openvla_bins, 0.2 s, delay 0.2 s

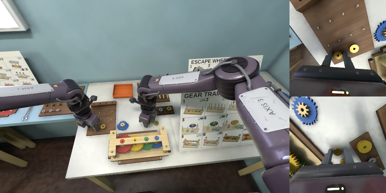R 15 144 741, 0 66 75, 41 -69 60, 36. L -279 164 711, 0 66 75, 91 31 -27, 36. Base. Head -6 49. Camera 668, 0 -66 -76

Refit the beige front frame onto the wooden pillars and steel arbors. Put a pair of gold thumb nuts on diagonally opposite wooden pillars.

128 128 128 128 128 128 48 128 128 128 128 128 128 49 128 128 128 128 128
